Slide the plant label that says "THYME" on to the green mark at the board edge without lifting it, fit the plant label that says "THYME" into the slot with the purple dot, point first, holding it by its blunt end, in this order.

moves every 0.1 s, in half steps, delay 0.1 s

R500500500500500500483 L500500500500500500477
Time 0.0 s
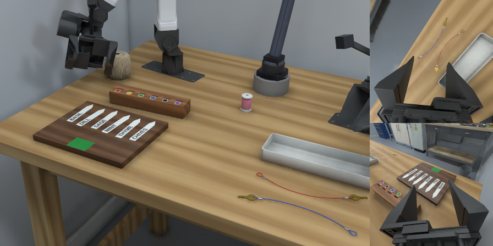C529 R447609523514528405403484481075 L575601433452582468508540591075

R502502496502498503500 L496500501499504498500
R506504491504494509469 L489502502496508498468
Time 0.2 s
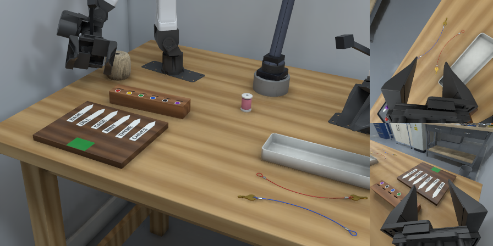C529 R447609523514528405403484480061 L574601434452582469508540591053

R509508484508490519500 L482502502492516496500
R513510477511486526485 L472502505487524495480
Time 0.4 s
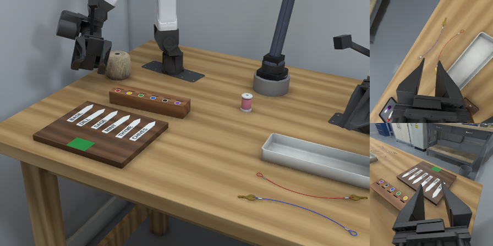C529 R448609522516531406405480478042 L573601434451582469512541590030

R517512472511484531500 L467504505485530493500
R516512470513484533500 L466504507485530493500
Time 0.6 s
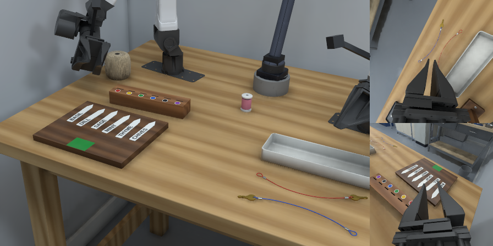C529 R450611519517536408408473472027 L570602435450581470521545587011

R516512470512482535500 L465504505483532492500
R514510471513480537500 L463504506481534494500
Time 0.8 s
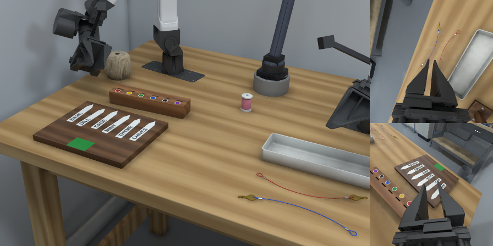C529 R452612517519542411413465465027 L567602435449581471531548582011

R517510472512480538500 L458506507480534492500
R516508474510480536500 L457508508480536492500
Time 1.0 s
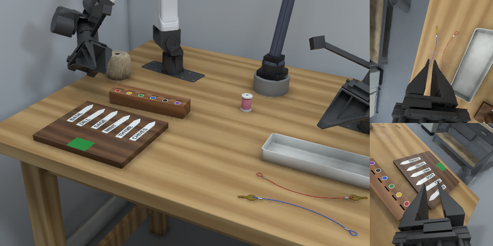C529 R453613514520548415421456457027 L564603436447581473541552575011

R516510474510478536500 L455508512480538492500
R516508474510478536500 L457508512478538493500
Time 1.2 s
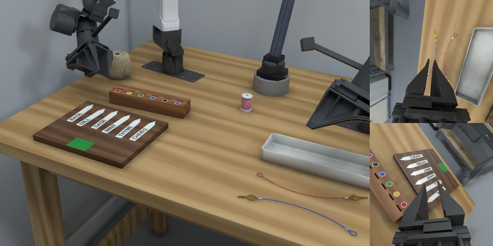C529 R455615512519553418430449450027 L559604437446580474552556565011

R517508476509478535500 L457508515479536495500
R516510477509476535500 L457508515479536495500
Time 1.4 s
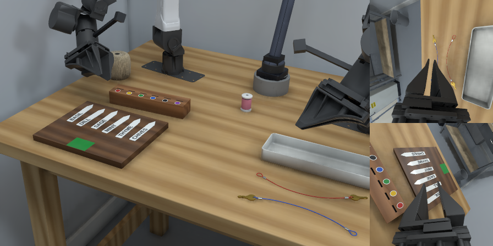C529 R457616509519559421441443443027 L555605439445580475561558554011

R514510478510476536500 L455510516478538493500
R514508478510476536500 L455510516478538493500
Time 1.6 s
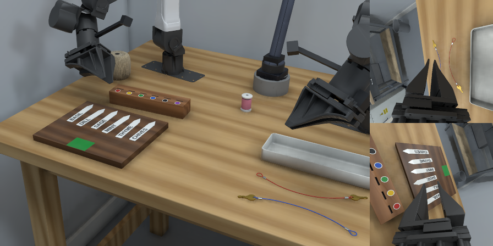C529 R458616508519562424449440438027 L552606440444579477566560545011

R515510480509476535500 L455510516478536496500
R514510481507474534500 L456512518478536496500
